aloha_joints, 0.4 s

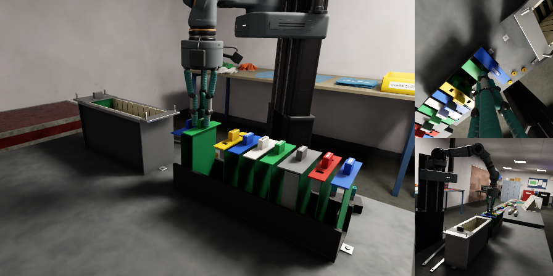R joints -10 -63 66 81 -10 38 18, 342 437 200, 0 -1 -100, 71 -71 0, 20. Torso joints 972. Base. Camera 410 1101 408, -12 -93 -36, -99 12 2
[-0.166, -1.105, 1.154, 1.421, -0.172, 0.666, 0.315, 0.15, 0.972, 0.000, 0.000, 0.000]

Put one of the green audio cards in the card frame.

[-0.172, -1.095, 0.925, 1.489, -0.223, 0.855, 0.258, 0.00, 0.972, 0.000, 0.000, 0.000]
